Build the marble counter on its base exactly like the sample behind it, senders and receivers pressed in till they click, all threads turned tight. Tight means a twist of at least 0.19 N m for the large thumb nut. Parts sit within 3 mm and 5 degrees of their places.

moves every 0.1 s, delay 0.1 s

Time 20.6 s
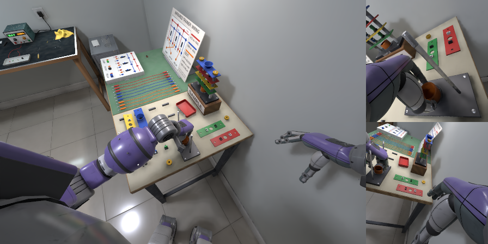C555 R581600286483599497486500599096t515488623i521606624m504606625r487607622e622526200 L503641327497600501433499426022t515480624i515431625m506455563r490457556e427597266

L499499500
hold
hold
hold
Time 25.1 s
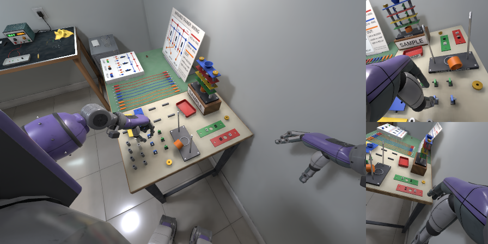C555 R581600286483598497486500599096t515488623i521606624m504606625r487607622e622526200 L457631326523595478432499427012t515473624i515434625m507456573r490460565e388567261

L463515512493500491500t500501500i500499500
L478522507496501494500t500501500i500499500
L491523502
L498519500
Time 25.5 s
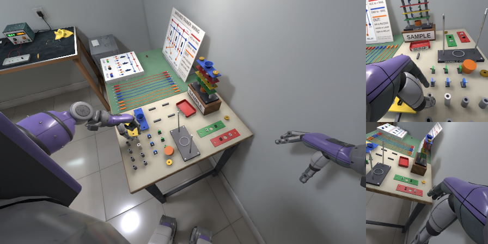C555 R581600286483599497486500599096t515488623i521606624m504606625r487607622e622526200 L447637329531591471432500427013t515473624i515433625m507456574r490460566e390570261

L500511499
hold
hold
hold
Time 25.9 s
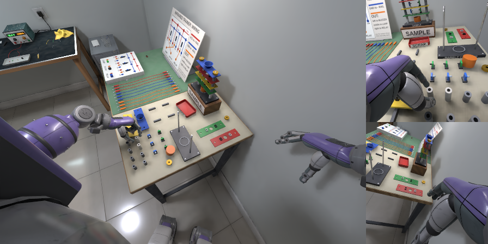C555 R581600286483599497486500599096t515488623i521606624m504606625r487607622e622526200 L447641329531591471431500427014t515473624i515433626m507456574r490460566e392573262

hold
hold
hold
hold
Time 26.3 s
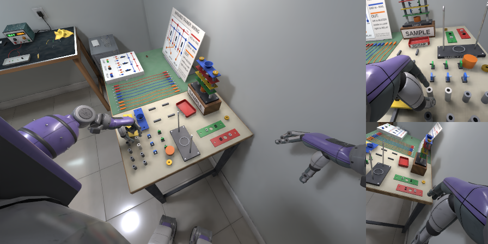C555 R581600286483599497486500599096t515488623i521606624m504606625r487607622e622526200 L447641329531591471431500427014t515473624i515433626m507456574r490460566e392573262

L501500500500499500500t500495500i500505500
hold
L501500500i500506500
Lt500496500i500506500
Lt500496500i500506500
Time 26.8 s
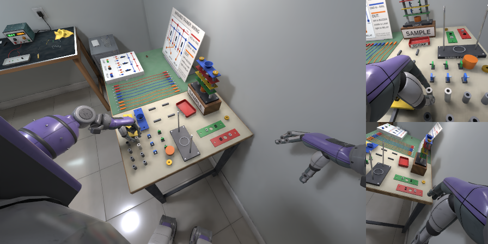C555 R581600286483599497486500599096t515488623i521606624m504606625r487607622e622526200 L447641329531591471432500427005t515468624i515439626m507456574r490460566e392573261

Lt500496500i501506500
Lt500500499i500502499
Lt500495498i501507497
Lt501490497i502511496m500500497r500500497
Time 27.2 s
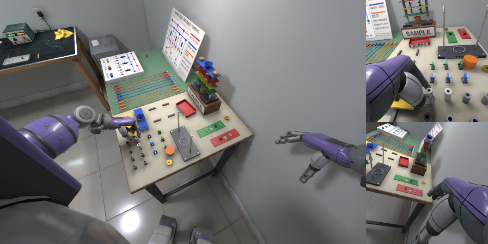C555 R581600286483599497486500599096t515488623i521606624m504606625r487607622e622526200 L447641329531591471432500427003t515467624i516443625m507456574r490460566e392573261

Lt501486496i502512496
L500498501t502487496m500500497r500500497
L501488501i502512496m500500497r500500497
L504476501m500500497
